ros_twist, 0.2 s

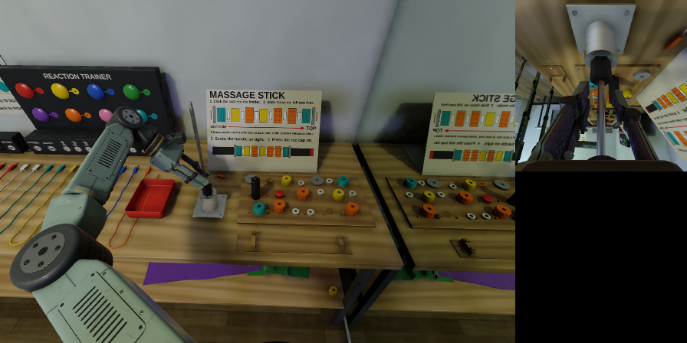R 729 286 124, 12 -68 -72, 99 16 0, 32. Base. Head 11 42. Camera 238 17 624, 73 15 -67, 20 -98 0

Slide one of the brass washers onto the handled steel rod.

twist: {linear: {x: -0.020, y: 0.097, z: 0.026}, angular: {x: 0.00, y: 0.00, z: 0.00}}
gripper: {position: 0.032}
cmd_vel: {linear: {x: 0.000, y: 0.000}, angular: {z: 0.00}}
head: {pan: 0.00, tilt: 0.00}
